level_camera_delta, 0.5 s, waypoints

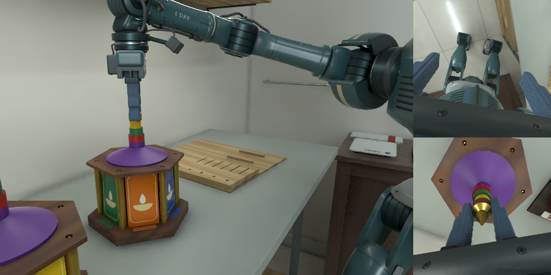R -143 110 599, 0 100 1, 15 1 -99, 25. L 235 -106 399, 0 100 0, -48 0 88, 110. Base. Camera 345, 0 26 97, 100 -1 0

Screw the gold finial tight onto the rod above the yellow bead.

R501501498500625501495 L500500499 B500500500
